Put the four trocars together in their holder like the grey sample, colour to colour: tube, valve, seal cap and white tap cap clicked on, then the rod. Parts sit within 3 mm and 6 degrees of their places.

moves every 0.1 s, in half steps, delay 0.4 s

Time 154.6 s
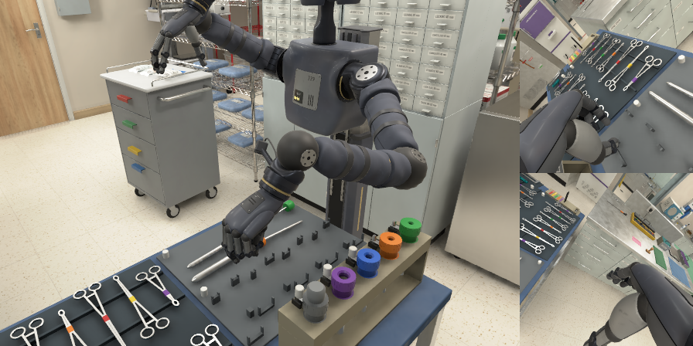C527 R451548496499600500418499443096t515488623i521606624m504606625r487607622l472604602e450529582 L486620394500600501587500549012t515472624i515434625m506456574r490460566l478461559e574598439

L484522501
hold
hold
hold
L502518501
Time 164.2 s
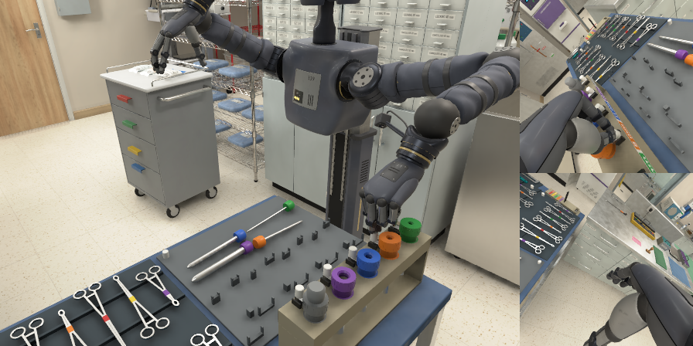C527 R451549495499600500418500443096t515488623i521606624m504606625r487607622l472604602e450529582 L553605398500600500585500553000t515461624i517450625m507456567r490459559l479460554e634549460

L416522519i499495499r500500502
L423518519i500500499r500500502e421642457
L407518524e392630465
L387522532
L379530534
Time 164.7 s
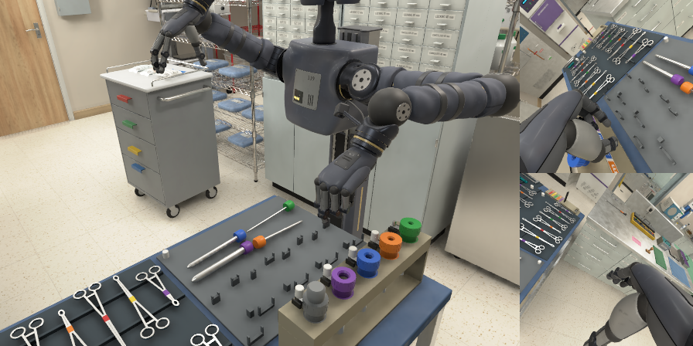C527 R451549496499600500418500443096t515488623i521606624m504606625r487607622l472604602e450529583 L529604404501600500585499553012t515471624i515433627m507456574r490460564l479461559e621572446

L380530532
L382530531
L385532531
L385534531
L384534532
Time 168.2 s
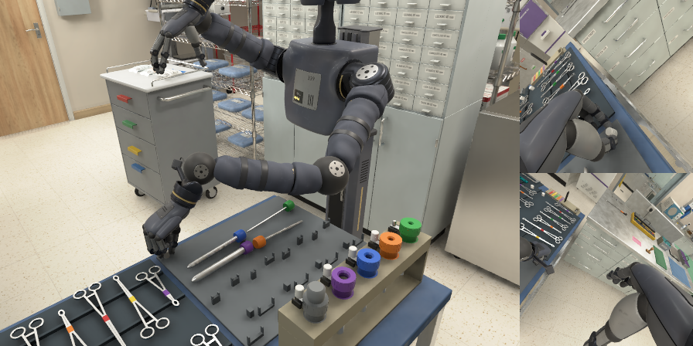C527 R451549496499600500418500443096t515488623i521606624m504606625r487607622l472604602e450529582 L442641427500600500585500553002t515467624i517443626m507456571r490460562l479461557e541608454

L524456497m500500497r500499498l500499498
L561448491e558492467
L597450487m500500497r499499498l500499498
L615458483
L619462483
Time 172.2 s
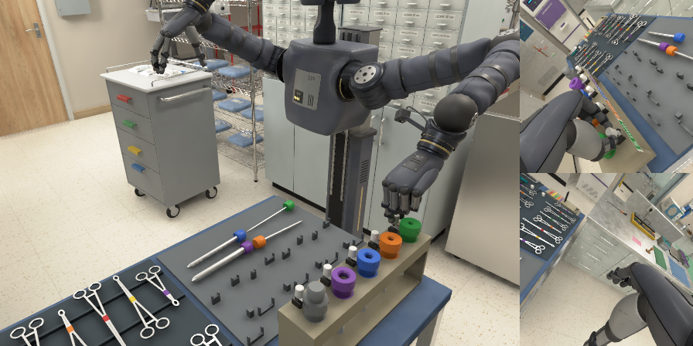C527 R451548496499600500418500443096t515488623i521606624m504606625r487607622l472604602e450529582 L567608409500600498585501553003t515467624i516443625m507455563r490457556l478458551e644542475

hold
Lt501491498i501508498
L500498500t501496499i501503499
Lt500501500i500499500
L500496500t500502500i500498500
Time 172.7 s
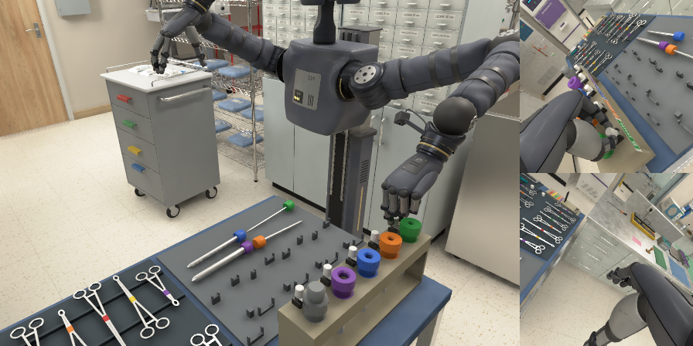C527 R451548496499600500418500443096t515488623i521606624m504606625r487607622l472604602e450529582 L567609409500600498585501553003t515467624i516443625m507455563r490457556l478458551e644542474

L500488500t500503500i499497500
L501480503t500503500i499497500
L501480503i499497500m500500501
L500482500t500495500i500505500m499502511r500502510l501503509
L500488500i501506500
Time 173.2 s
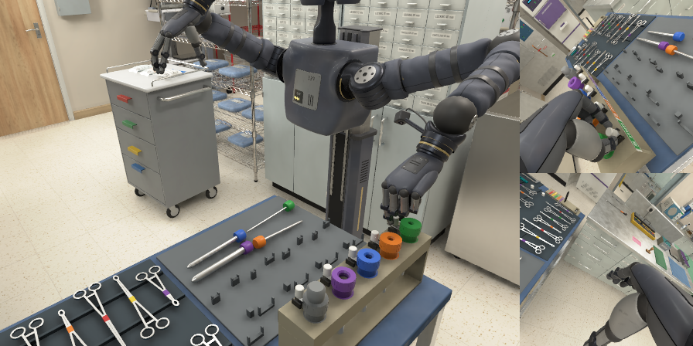C527 R451549496499600500418500443096t515488623i521606624m504606625r487607622l472604602e450529582 L567608409500600498585501553006t515469624i516441626m507455563r490457556l478458551e644542475

L500492500i501507500
L500496500503500499500t500495500i501507499
Lt500496500
L499504502t500496500
L501506503t500496500
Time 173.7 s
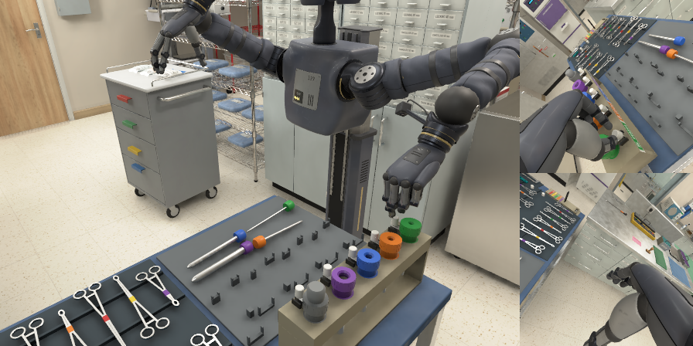C527 R451549496499600500418500443096t515488623i521606624m504606625r487607622l472604602e450529582 L567604409500600498585501553000t515466624i516444626m506457573r490459565l479461559e644541476

Lt500495500i500501500
L500500500t500495500
Lt501496499i501504499
Lt501495498i501506498m500500498r500500498l500499498
L500500500m500500497r500500497l500500497
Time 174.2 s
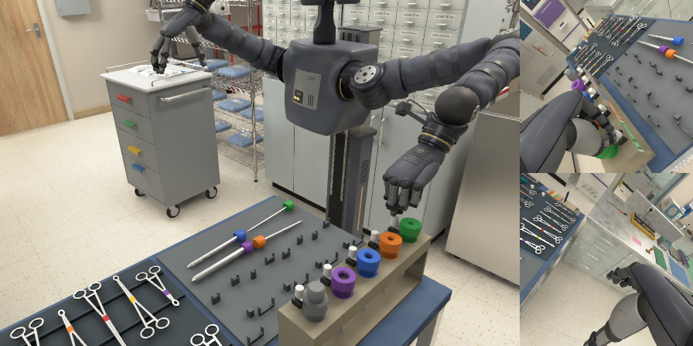C527 R451549496499600500418500443096t515488623i521606624m504606625r487607622l472604602e450529582 L567604409500600499585500553000t515461625i517448625m506457574r490459566l479461560e644541475

L500504500
L500510500m500500497r500500497l500500498
L500516500m500500497l500499498
L500522500
L501526503t500492497i501508497r500499499
L502532501t501490497i502509497m500499498r500499498l501499498
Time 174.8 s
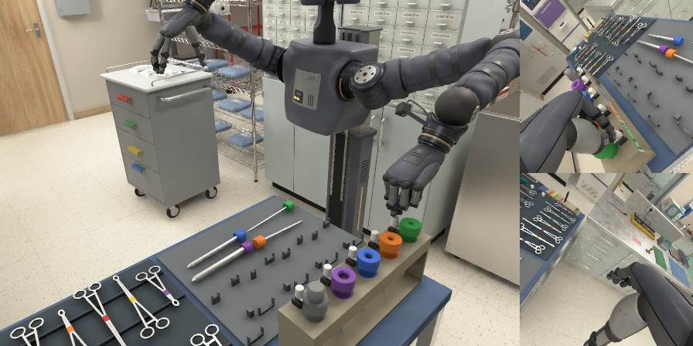C527 R451548496499600500418500443096t515488623i521606624m504606625r487607622l472604602e450529582 L567605409500600499585500553000t515460624i517449625m506457571r490459563l479461557e644542475

Lt501489497i502511497m501500497r500500497
L502530496505502498500r500500497l501499498
Lm500500497l500499498
Lr500499498
Lm500499498l500499498
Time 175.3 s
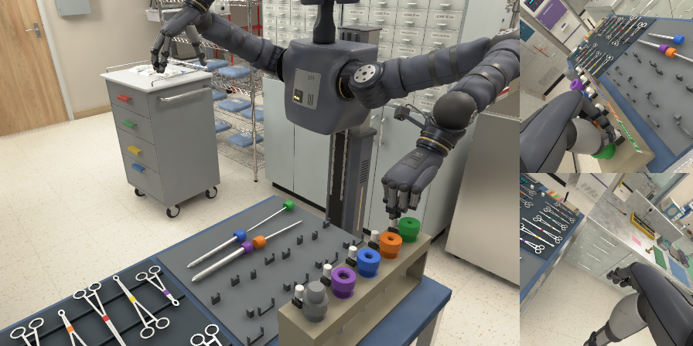C527 R451548497499600500418499443096t515488623i521606624m504606625r487607622l472604602e450529583 L567606409499600498585502553000t515459624i517449625m506456568r490458560l479460554e644542475

Lm500499498r499499498
L502526496
L501508498t501494498i501507498m500500502r500500501l500501501
L499486497t500500499i499499499m500502507r500502506l501502506
L496470500503508499500t500504500i498491501m500501507l501502505
L486464506500518500500t500502500i499495500m500500506l501502507
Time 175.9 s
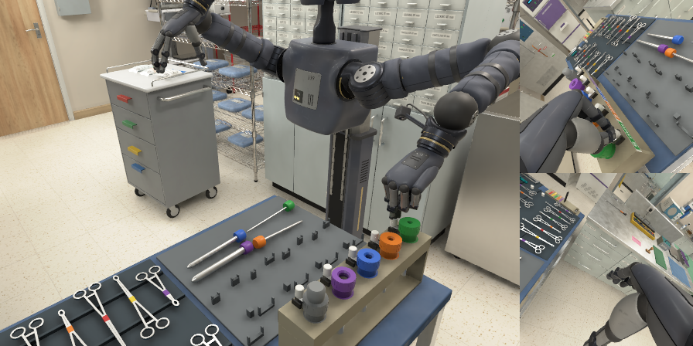C527 R451548497499600500418499443096t515488623i521606624m504606625r487607622l472604602e450529583 L567606410499600499585501552000t515459624i517449625m506455563r490458556l478458551e644542474

L462480516503532499500t500510500i498489500m500500503r500500502l500501504
L437500521504544500500t500517500i499484499m500500502r500500502
L418520523507548499500i499485500m500500502r500500502
L413528525505548498500m500500502r500500502
L407532531504548500500m500500502r500500502
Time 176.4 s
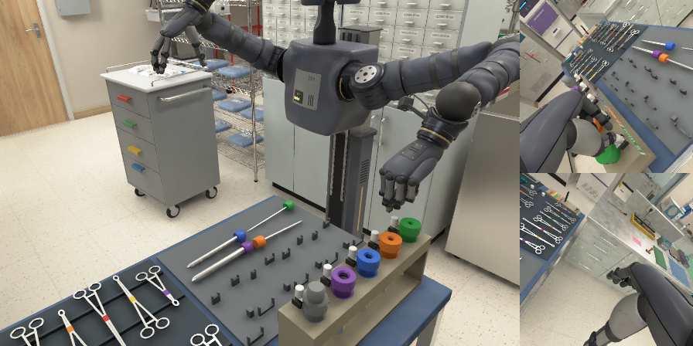C527 R451548496499600500418499443096t515488623i521606624m504606625r487607622l472604602e450529582 L563601411500600501592499540000t515463624i516443626m506456571r490460563l479461558e643546471

L404534534504548500500
L402538533505548498500
L400540532504548500500
L400542532504548500500
L401542534504548500500
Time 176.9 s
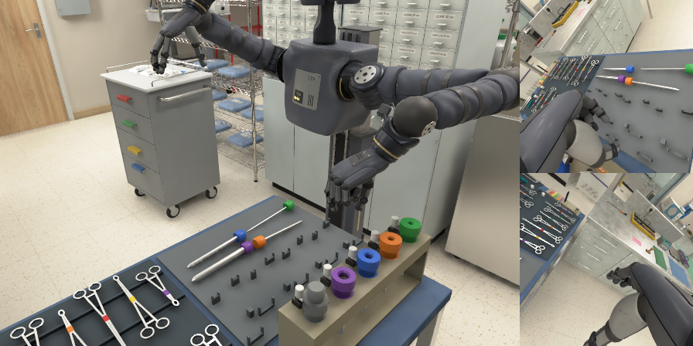C527 R451548496499600500418499443096t515488623i521606624m504606625r487607622l472604602e450529582 L539608419503600506600497495021t515478624i515428626m506457574r490460565l479461559e629563452

L403542535504548500500
L408544534505548498500
L419542530505546498500
L431538525504542500500
L457530518502530501500
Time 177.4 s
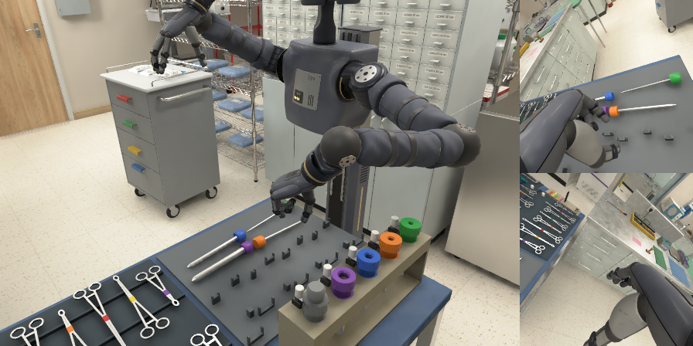C527 R451548496499600500418499443096t515488623i521606624m504606625r487607622l472604602e450529582 L512620428507599508587498450021t515479624i515428626m506457574r490460566l479461559e598588438

L481522510500516500500
L495512504500506500500
hold
hold
hold
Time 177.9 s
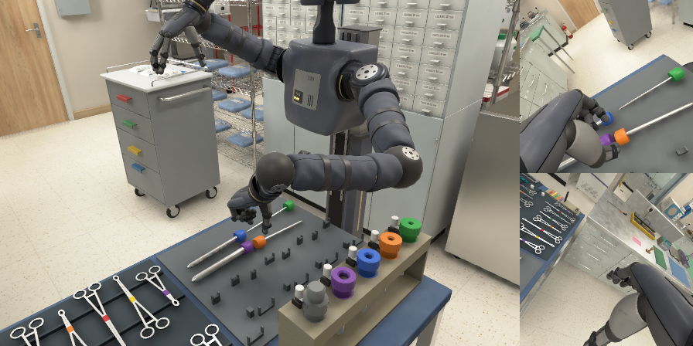C527 R451549496499600500418500443096t515488623i521606624m504606625r487607622l472604602e450529582 L497629433511599509566500425021t515479624i515428626m506456574r490460566l479461559e576596438

L500518500
L504536502
L505544503
L505540503
L504530502
L502516501t500495500i500505500
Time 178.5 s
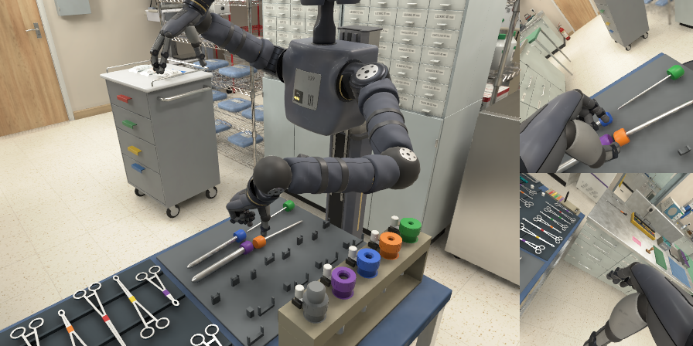C527 R451548496499600500418500443096t515488623i521606624m504606625r487607622l472604602e450529582 L496632434511599509566500425021t515479624i515428626m506456574r490460566l479461559e576598439

L501508503i500506500
L499504502t500495500i500506500
Lt500496500i500506500
L500500500t500496500i500506500
Lt500497500i500505499
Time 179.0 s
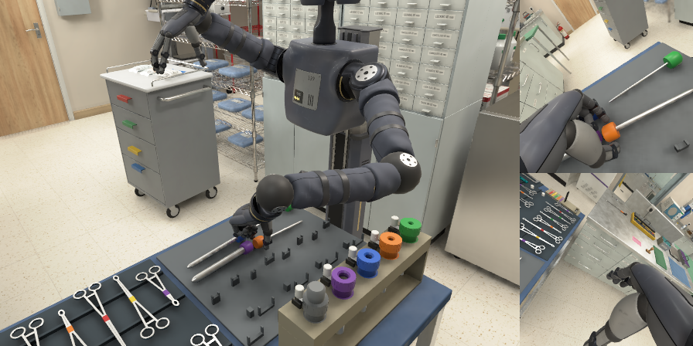C527 R451549496499600500418500443096t515488623i521606624m504606625r487607622l472604602e450529582 L497640434511599509566500425018t515477624i515430626m506457574r490460566l479461559e577600440

Lt501491498i502510497m500500498r500500498l500500498
Lt502484495i503516494m500500497r500500497l501500497
Lt502483495
Lt501481494i502518494m500500497r500500497l501499497
Lt501482495m500500497r500500497
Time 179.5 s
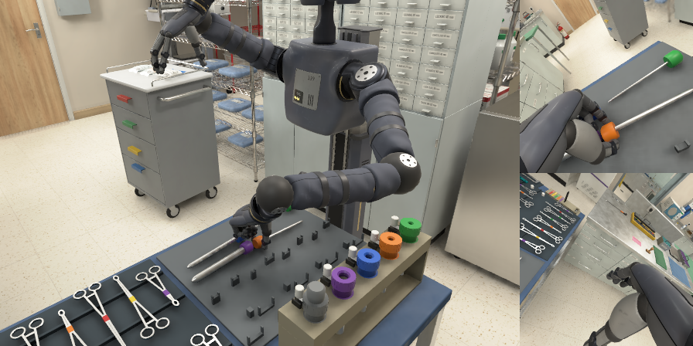C527 R451548496499600500418500443096t515488623i521606624m504606625r487607622l472604602e450529583 L497641434510599509566500425013t515474625i515435626m506456574r490460566l479461559e577600440

Lm500500497l500500498
Lm500500497r500500497l500500498
hold
Lm500500497r500499497l500499498
L500496500
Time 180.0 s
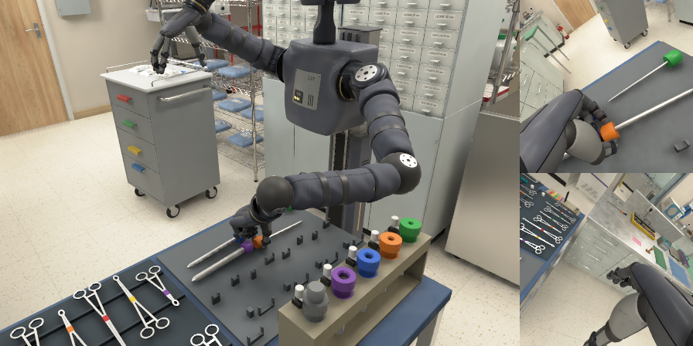C527 R451549496499600500418500443096t515488623i521606624m504606625r487607622l472604602e450529582 L497641434511599509566500425011t515473624i515436625m507456569r490460561l479460555e577600440

L502480501495498502500m500500497l500499498
L504462500490494502500
L516450495480486503500m500499498r500499499l500499499
L527444487470478505500e564460490
L539438482466476505500
L545434478465476507500r499499499
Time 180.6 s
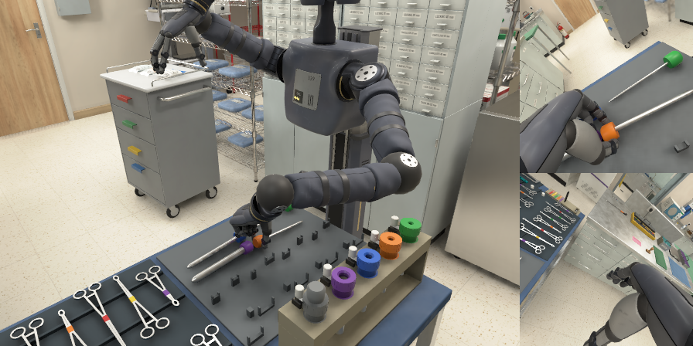C527 R451549496499600500418500443096t515488623i521606624m504606625r487607622l472604602e450529582 L498638434510599507567498425011t515473624i515436625m507456565r490459557l478459552e579599439

L547432475465474507500
L549434471464474504500
L550432469464474504500
L552432469465474507500
L555432468465476507500
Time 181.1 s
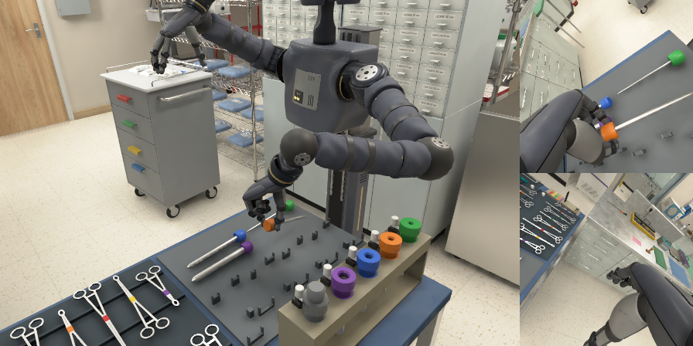C527 R451548496499600500418500443096t515488623i521606624m504606625r487607622l472604602e450529582 L507622428506598479581483444012t515473624i515436625m507455563r490458556l478458551e598587438

L555432468464476504500
L553434467464474504500
L553436467464474504500
L553436467464474504500
L554436465463474506500
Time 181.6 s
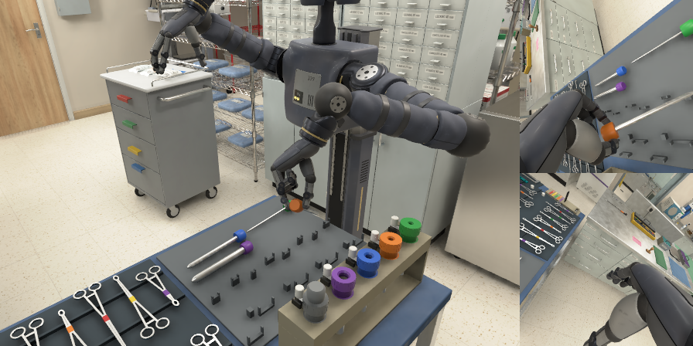C527 R451548496499600500418500443096t515488623i521606624m504606625r487607622l472604602e450529582 L521602418510585449593473473012t515473624i515436625m507455563r490458556l478458551e614575442

L554440465463474506500
L552444464464476504500
L551446466464476504500
L549448467463474506500
L549454467463474506500
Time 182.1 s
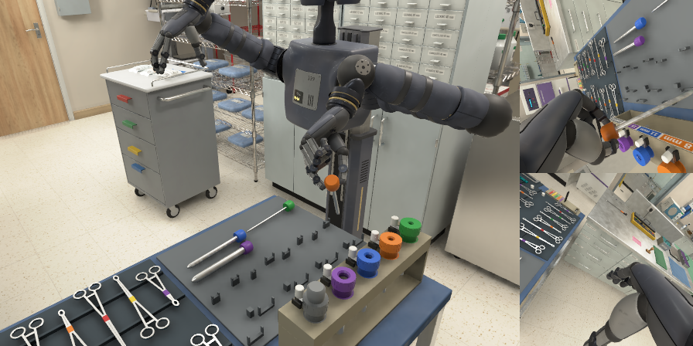C527 R451549496499600500418500443096t515488623i521606624m504606625r487607622l472604602e450529582 L537584408522564427596475507012t515473624i515436625m507455563r490458556l478458551e625567448

L546462468466474505500
L540472471466476505500
L533482476469478504500
L522500484476484503500
L512512490486490502500
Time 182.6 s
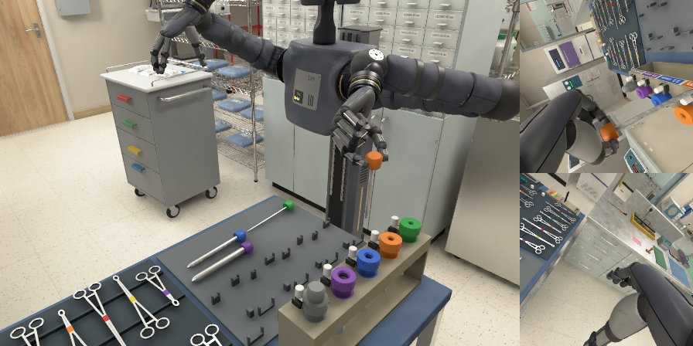C527 R451549496499600500418500443096t515488623i521606624m504606625r487607622l472604602e450529582 L551569397539538416592487537012t515473624i515436625m507455563r490458556l478458551e632562454

L505510496493494501500
hold
hold
hold
hold
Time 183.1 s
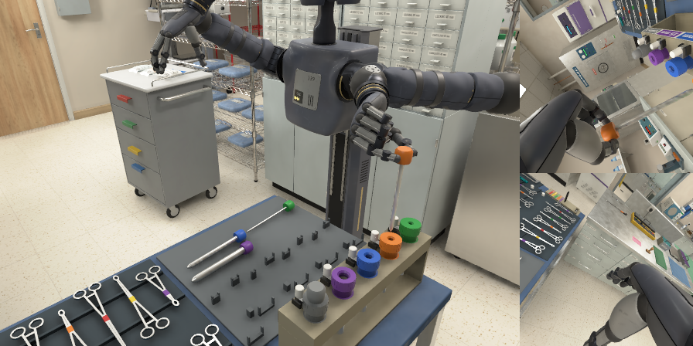C527 R451549496499600500418500443096t515488623i521606624m504606625r487607622l472604602e450529582 L558567392551522417585500552012t515473624i515436625m507455563r490458556l478458551e633561455

L499506502
L499514502501500498500
L502518501
L502518501
L499512502
hold
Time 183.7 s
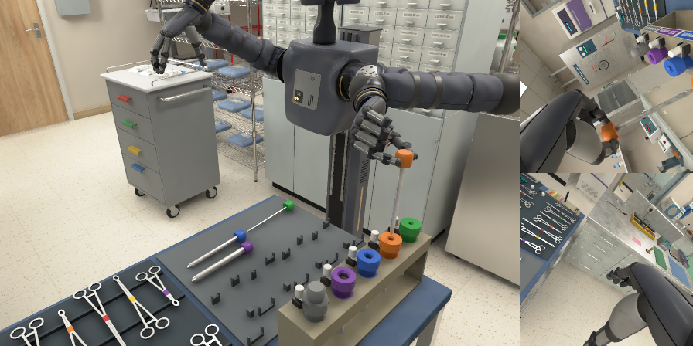C527 R451549496499600500418500443096t515488623i521606624m504606625r487607622l472604602e450529582 L558569393551521417585500553012t515473624i515436625m507455563r490458556l478458551e633561455

L500500500
hold
L500504500
L500522500
L499542502
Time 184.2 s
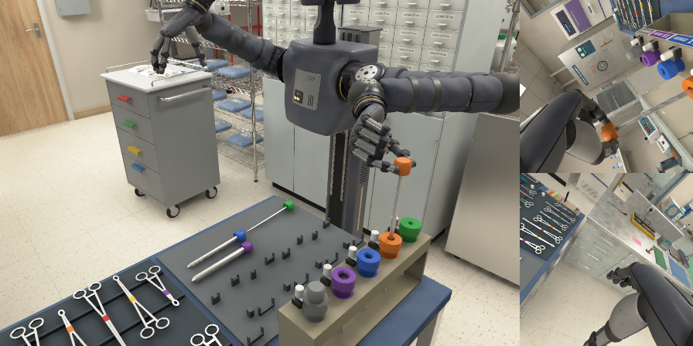C527 R451549496499600500418500443096t515488623i521606624m504606625r487607622l472604602e450529582 L558571393551521417585500553012t515473624i515436625m507455563r490458556l478458551e633560455

L500560500
L500574500
L499582502
L499580502
L500570500
L500560500
